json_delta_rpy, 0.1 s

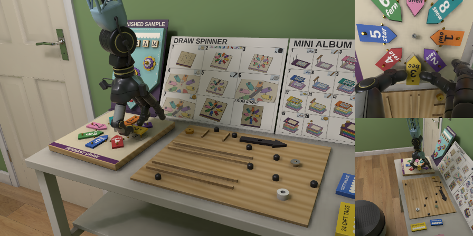R 695 -86 51, 7 -1 -100, 98 -20 7, 26, tips 0 -27 158, 30 100 174, 0 22 160, -30 101 174. Camera -135 -589 495, 84 36 -40, 36 -93 -8

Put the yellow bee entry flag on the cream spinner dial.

{"arm": {"position": {"x": -0.2, "y": 0.3, "z": -0.6}, "rotation": {"roll": -0.2, "pitch": -0.2, "yaw": 0.0}, "grip": 0.07}}
